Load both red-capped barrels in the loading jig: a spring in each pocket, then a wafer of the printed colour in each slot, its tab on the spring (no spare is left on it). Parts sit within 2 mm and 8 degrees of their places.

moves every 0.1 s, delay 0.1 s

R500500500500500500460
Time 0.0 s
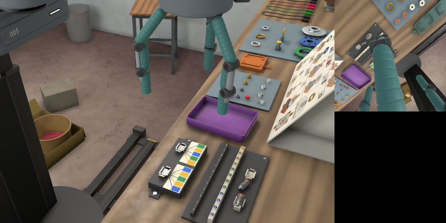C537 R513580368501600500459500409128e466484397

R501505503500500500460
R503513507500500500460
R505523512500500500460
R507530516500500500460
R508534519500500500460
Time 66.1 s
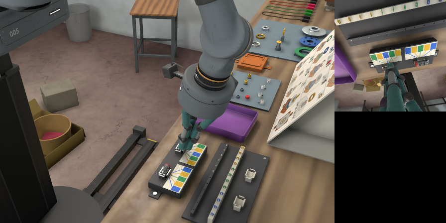C537 R513638401480597517509519402002e498517399

hold
R498502501
R498503501
R498503501
hold
hold
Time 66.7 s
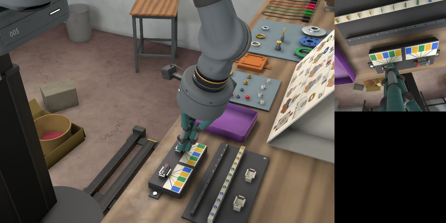C537 R512639401480597517509519402002e498517399

R500500500
hold
hold
R500500500500500500510
R500500500500500500503
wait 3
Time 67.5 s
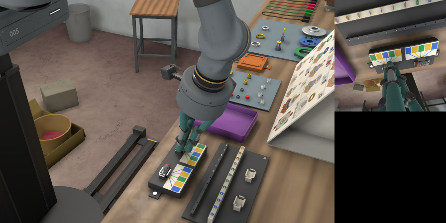C537 R512639401480597517509519402008e498517399

hold
hold
R500496500
R502493498
R514496487498500501500
R528501474497500502500
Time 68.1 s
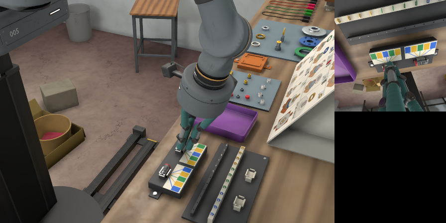C537 R513637400480597516509518402008e497516399

R536507466497500502500
R536510466496500502500
R525508477
R513506490
R505506496499500499500
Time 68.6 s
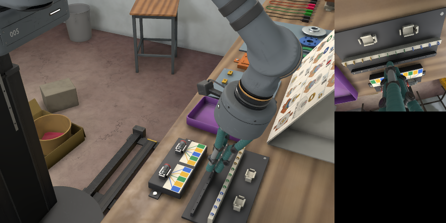C537 R529640386476596512508514401008e502533395

R501507498
R501506499
hold
R500502501
hold
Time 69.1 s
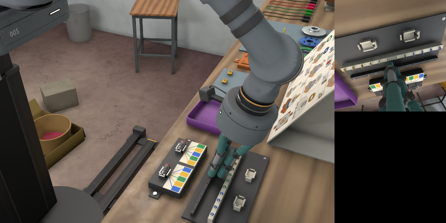C537 R529643386477597511508513401008e502537395

R500500500
hold
R500500500500500500492
hold
hold
hold
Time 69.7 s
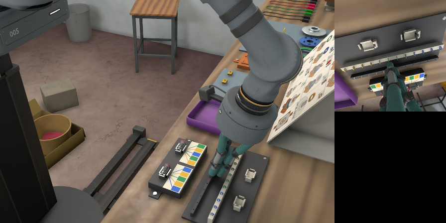C537 R529643386477597511508513401004e502537395

hold
hold
hold
hold
hold
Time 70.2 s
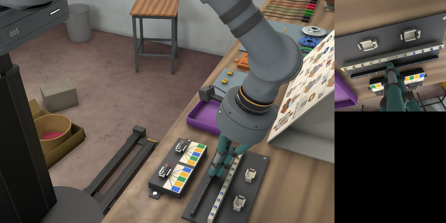C537 R529643386477597511508513401002e502537395

hold
R500495499
R498490501
R486487514501500499500
R473486528503500499500
R466488536504500498500
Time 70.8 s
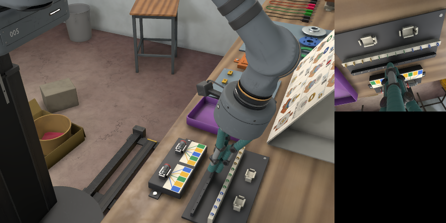C537 R527640388478597511508514401002e501530396

R466492536504500499500
R475497525503500500500
R487500512
R495503504502500501500
R499505501
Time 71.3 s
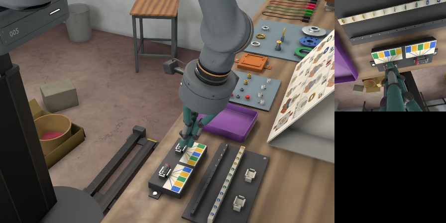C537 R513636401480597515509517402002e497515400

R500505500
hold
R500501500
hold
hold
R499502501
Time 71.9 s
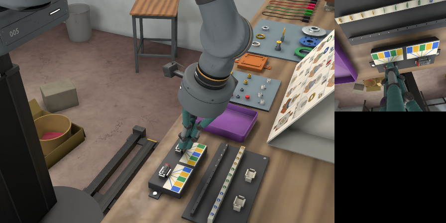C537 R513638402480597517509519402002e498517399

R498503501
hold
R499501500
hold
R500501500
hold
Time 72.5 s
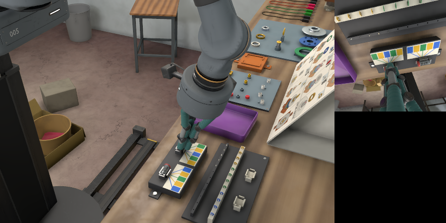C537 R512639402480597517509519402002e498517399

hold
R500500500500500500510
R500500500500500500503
hold
hold
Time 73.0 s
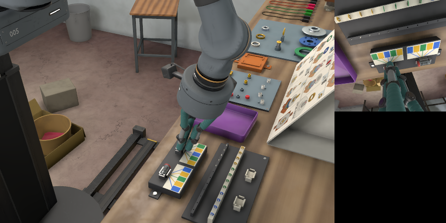C537 R512639402480596517509519402008e498517399

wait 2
R500497500
R502493498
R516495489498500501500
R531500480497500501500
R538507475496500502500
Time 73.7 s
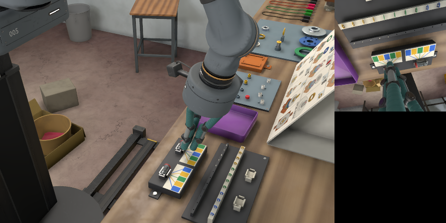C537 R517637399479597515509517402008e498517399

R538510474496500502500
R528509482497500501500
R515506490
R506506496
R503507499
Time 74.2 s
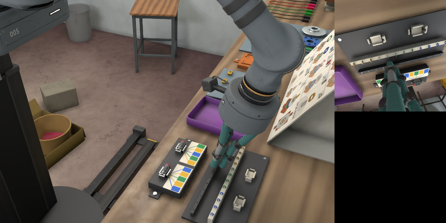C537 R531641390477597511508513401008e503535398

R502506500
R501504500
hold
hold
R500500500500500500492
